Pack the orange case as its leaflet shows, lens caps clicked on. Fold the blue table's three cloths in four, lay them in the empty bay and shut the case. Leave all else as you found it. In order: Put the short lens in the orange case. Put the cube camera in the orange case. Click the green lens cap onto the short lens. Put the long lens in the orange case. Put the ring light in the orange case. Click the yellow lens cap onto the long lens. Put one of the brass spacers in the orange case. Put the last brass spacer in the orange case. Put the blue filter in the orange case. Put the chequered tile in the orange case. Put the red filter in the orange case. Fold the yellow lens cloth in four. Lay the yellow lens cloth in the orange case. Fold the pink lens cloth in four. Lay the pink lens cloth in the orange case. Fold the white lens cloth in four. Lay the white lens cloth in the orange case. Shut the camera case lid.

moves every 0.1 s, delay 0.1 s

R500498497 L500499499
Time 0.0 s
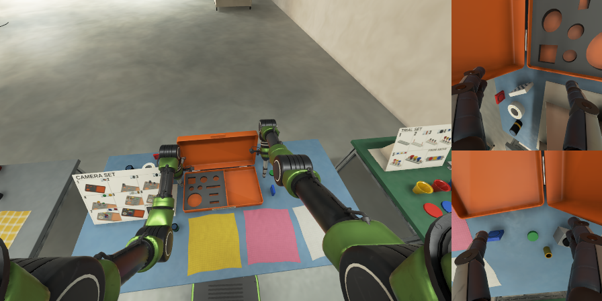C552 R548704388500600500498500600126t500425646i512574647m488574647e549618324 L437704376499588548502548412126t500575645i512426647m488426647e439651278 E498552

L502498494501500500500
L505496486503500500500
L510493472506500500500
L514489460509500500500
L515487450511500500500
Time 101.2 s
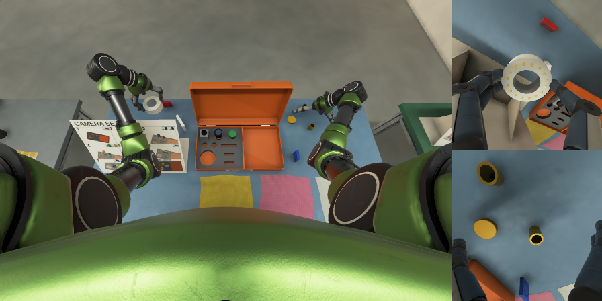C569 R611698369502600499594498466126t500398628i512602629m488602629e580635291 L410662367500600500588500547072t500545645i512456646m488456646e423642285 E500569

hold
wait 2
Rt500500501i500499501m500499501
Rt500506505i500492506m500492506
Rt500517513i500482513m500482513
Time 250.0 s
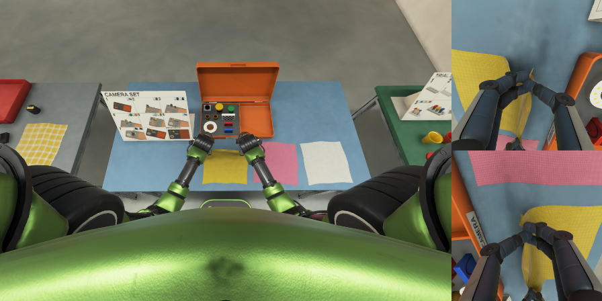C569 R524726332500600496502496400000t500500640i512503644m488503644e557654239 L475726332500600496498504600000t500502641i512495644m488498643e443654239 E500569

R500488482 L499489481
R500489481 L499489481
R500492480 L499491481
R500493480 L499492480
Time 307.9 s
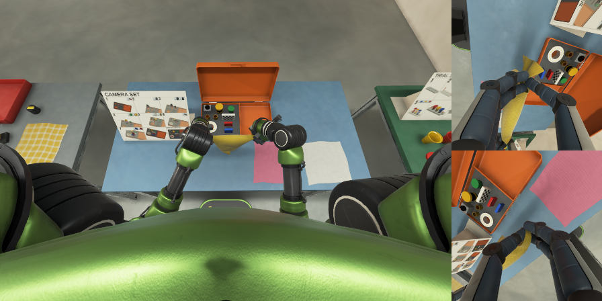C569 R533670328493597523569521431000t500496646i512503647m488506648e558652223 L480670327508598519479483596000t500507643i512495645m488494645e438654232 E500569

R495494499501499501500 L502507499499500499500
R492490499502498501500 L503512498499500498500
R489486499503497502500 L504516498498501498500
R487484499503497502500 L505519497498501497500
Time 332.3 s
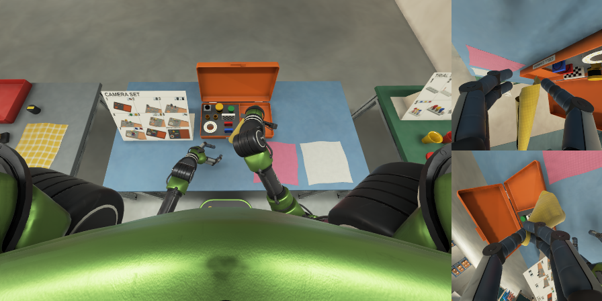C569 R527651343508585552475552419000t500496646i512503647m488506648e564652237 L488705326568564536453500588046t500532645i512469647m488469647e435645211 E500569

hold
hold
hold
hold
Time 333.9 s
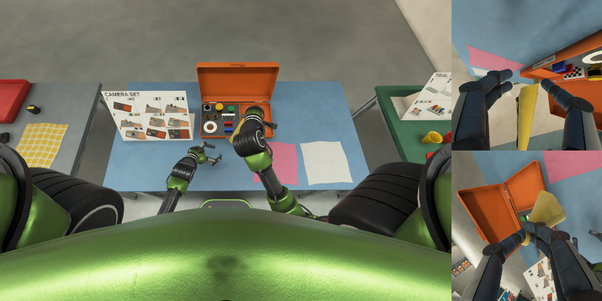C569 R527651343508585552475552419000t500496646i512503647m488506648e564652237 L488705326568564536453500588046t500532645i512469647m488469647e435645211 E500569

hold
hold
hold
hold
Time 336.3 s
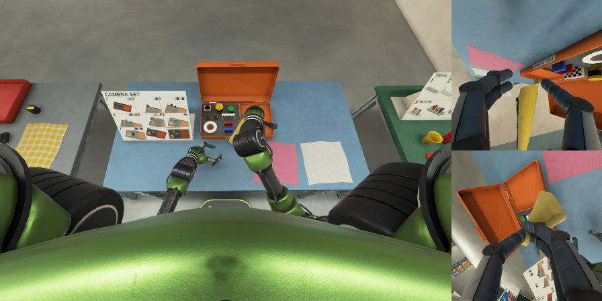C569 R527651343508585552475552419000t500496646i512503647m488506648e564652237 L488705326568564536453500588046t500532645i512469647m488469647e435645211 E500569

hold
hold
hold
hold
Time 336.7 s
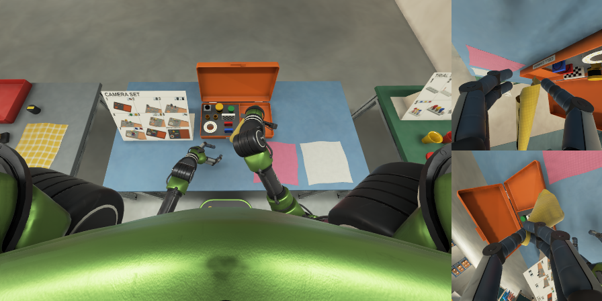C569 R527651343508585552475552419000t500496646i512503647m488506648e564652237 L488705326568564536453500588046t500532645i512469647m488469647e435645211 E500569

hold
hold
hold
hold
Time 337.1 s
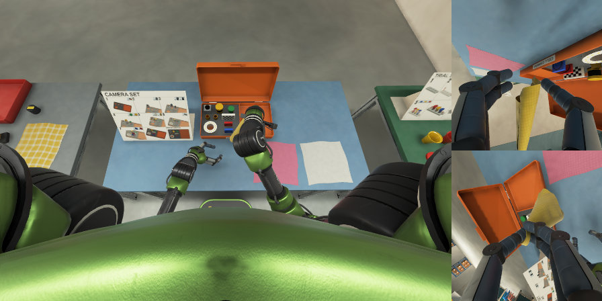C569 R527651343508585552475552419000t500496646i512503647m488506648e564652237 L488705326568564536453500588046t500532645i512469647m488469647e435645211 E500569

hold
hold
hold
hold
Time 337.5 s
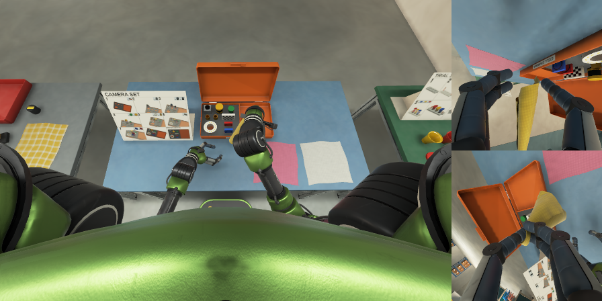C569 R527651343508585552475552419000t500496646i512503647m488506648e564652237 L488705326568564536453500588046t500532645i512469647m488469647e435645211 E500569

hold
hold
hold
hold
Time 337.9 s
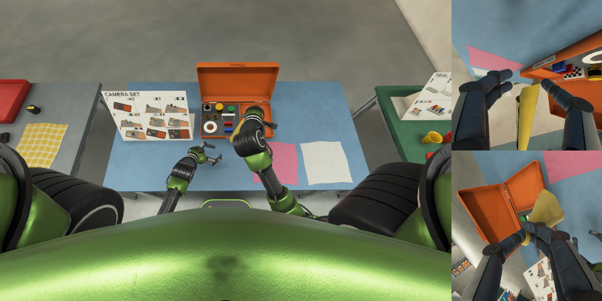C569 R527651343508585552475552419000t500496646i512503647m488506648e564652237 L488705326568564536453500588046t500532645i512469647m488469647e435645211 E500569

hold
hold
hold
hold
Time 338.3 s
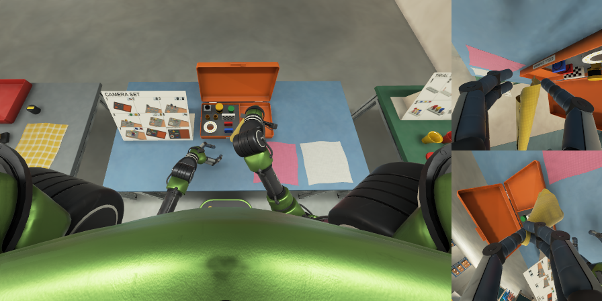C569 R527651343508585552475552419000t500496646i512503647m488506648e564652237 L488705326568564536453500588046t500532645i512469647m488469647e435645211 E500569

hold
hold
hold
hold
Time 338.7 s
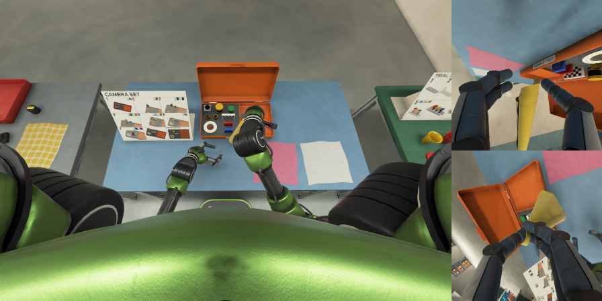C569 R527651343508585552475552419000t500496646i512503647m488506648e564652237 L488705326568564536453500588046t500532645i512469647m488469647e435645211 E500569

hold
hold
hold
hold
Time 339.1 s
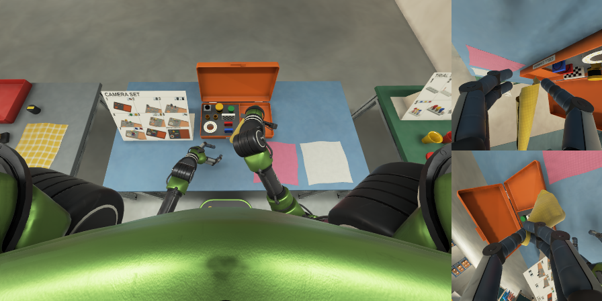C569 R527651343508585552475552419000t500496646i512503647m488506648e564652237 L488705326568564536453500588046t500532645i512469647m488469647e435645211 E500569

hold
hold
hold
hold
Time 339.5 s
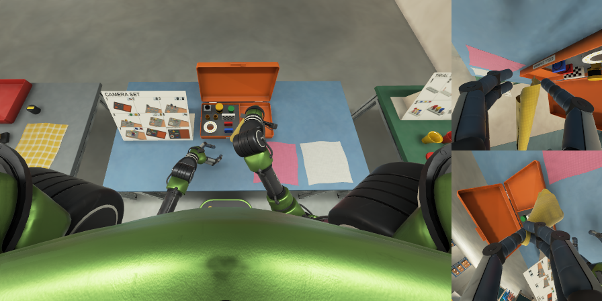C569 R527651343508585552475552419000t500496646i512503647m488506648e564652237 L488705326568564536453500588046t500532645i512469647m488469647e435645211 E500569

hold
hold
hold
hold
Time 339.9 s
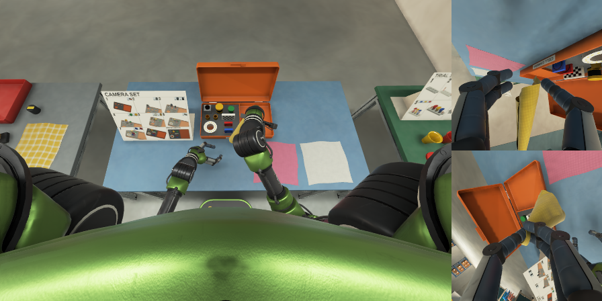C569 R527651343508585552475552419000t500496646i512503647m488506648e564652237 L488705326568564536453500588046t500532645i512469647m488469647e435645211 E500569

hold
hold
hold
hold
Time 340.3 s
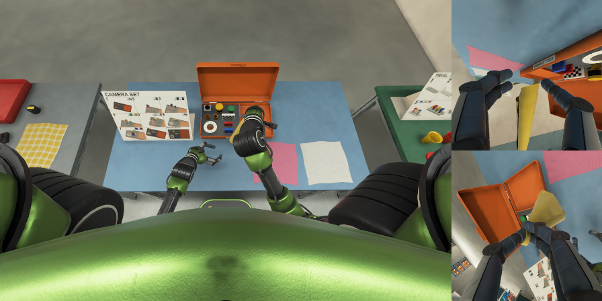C569 R527651343508585552475552419000t500496646i512503647m488506648e564652237 L488705326568564536453500588046t500532645i512469647m488469647e435645211 E500569

hold
hold
hold
hold
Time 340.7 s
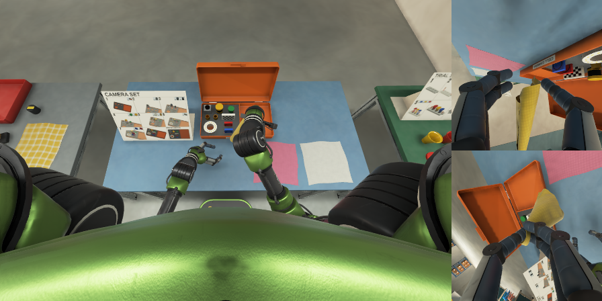C569 R527651343508585552475552419000t500496646i512503647m488506648e564652237 L488705326568564536453500588046t500532645i512469647m488469647e435645211 E500569

hold
hold
hold
hold
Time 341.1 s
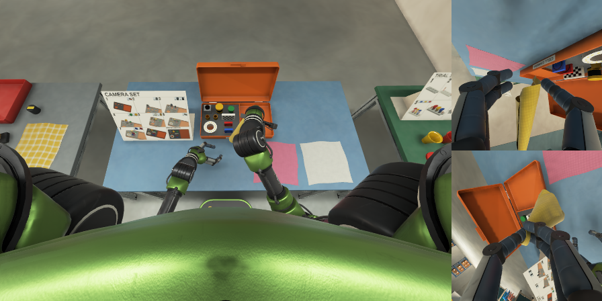C569 R527651343508585552475552419000t500496646i512503647m488506648e564652237 L488705326568564536453500588046t500532645i512469647m488469647e435645211 E500569

hold
hold
hold
hold
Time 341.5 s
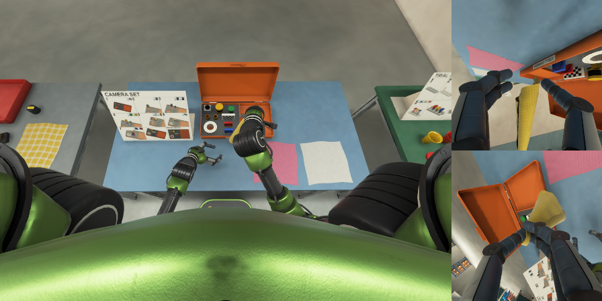C569 R527651343508585552475552419000t500496646i512503647m488506648e564652237 L488705326568564536453500588046t500532645i512469647m488469647e435645211 E500569

hold
hold
hold
hold
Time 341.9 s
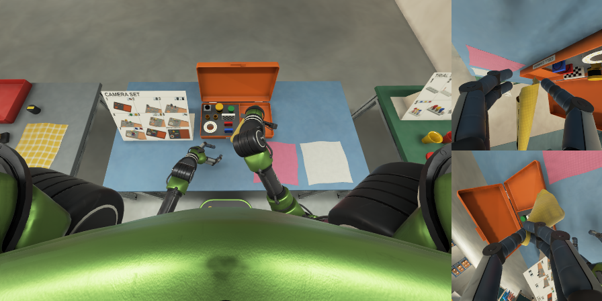C569 R527651343508585552475552419000t500496646i512503647m488506648e564652237 L488705326568564536453500588046t500532645i512469647m488469647e435645211 E500569

hold
hold
hold
hold
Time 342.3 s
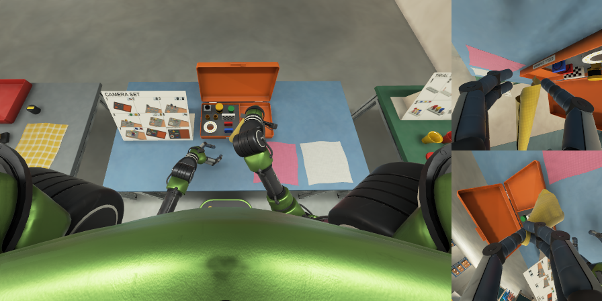C569 R527651343508585552475552419000t500496646i512503647m488506648e564652237 L488705326568564536453500588046t500532645i512469647m488469647e435645211 E500569

hold
hold
hold
hold
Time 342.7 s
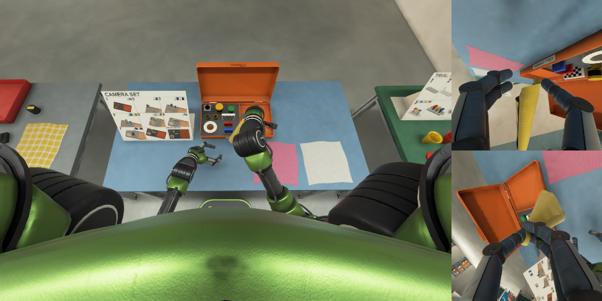C569 R527651343508585552475552419000t500496646i512503647m488506648e564652237 L488705326568564536453500588046t500532645i512469647m488469647e435645211 E500569

hold
hold
hold
hold
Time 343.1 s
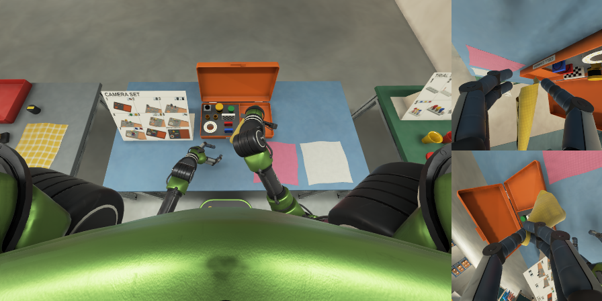C569 R527651343508585552475552419000t500496646i512503647m488506648e564652237 L488705326568564536453500588046t500532645i512469647m488469647e435645211 E500569

hold
hold
hold
hold
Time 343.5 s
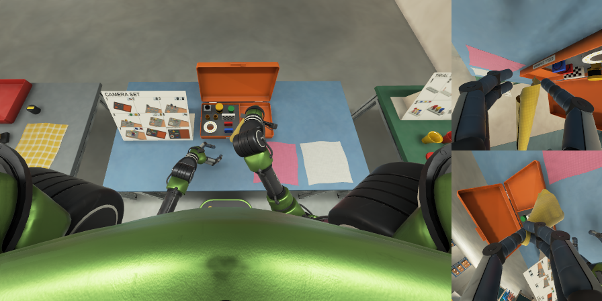C569 R527651343508585552475552419000t500496646i512503647m488506648e564652237 L488705326568564536453500588046t500532645i512469647m488469647e435645211 E500569

hold
hold
hold
hold
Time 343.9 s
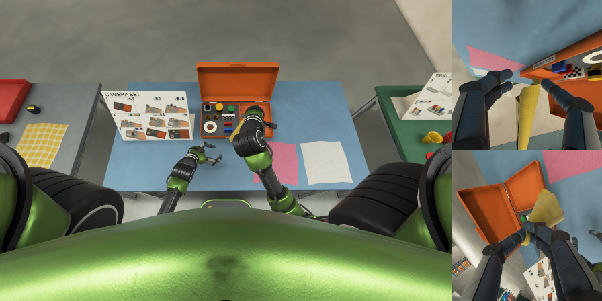C569 R527651343508585552475552419000t500496646i512503647m488506648e564652237 L488705326568564536453500588046t500532645i512469647m488469647e435645211 E500569

hold
hold
hold
R501499500502501502500
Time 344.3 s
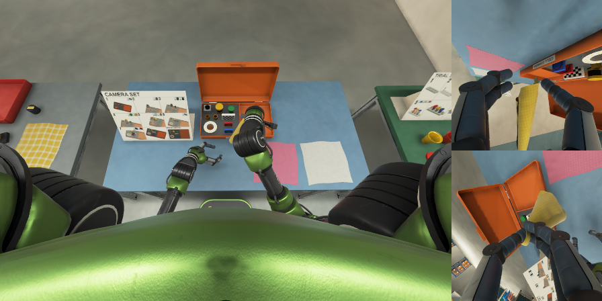C569 R527651343508585552475552419000t500496646i512503647m488506648e564652237 L488705326568564536453500588046t500532645i512469647m488469647e435645211 E500569

R501499501505501505500
R501499502508503509500
R501500502511503512500
R502500503514504514500
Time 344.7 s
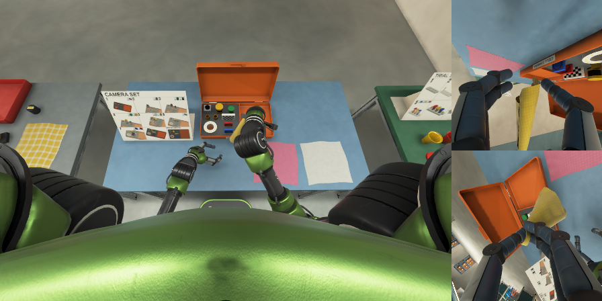C569 R526653340505583555472554421000t500496646i512503647m488506648e564654232 L487706322568564536453500588046t500532645i512469647m488469647e434647207 E500569

R502500503515504514500
R502500504516505514500
R501500505517505512500
R501500505518506510500
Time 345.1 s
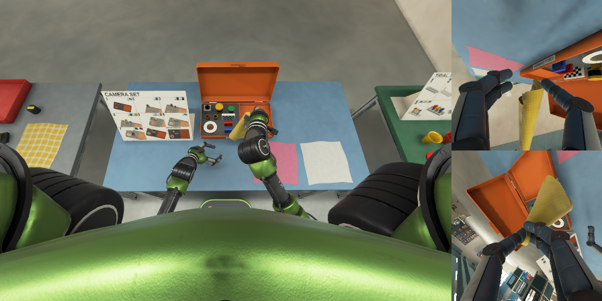C569 R527651345496574567460560431000t500496646i512503647m488506648e569651229 L488705326568564536453500588046t500532645i512469647m488469647e435645211 E500569

R500500505519506507500
R500500505519506504500
R499500506520507501500
R499500506520507499500
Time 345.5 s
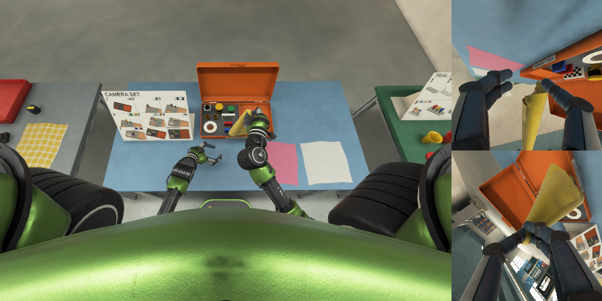C569 R528651347495559580450568447000t500496646i512503647m488506648e572649226 L488705326568564536453500588046t500532645i512469647m488469647e435645211 E500569

R499500506520508497500
R499500505517507497500
R499500504514506497500
hold
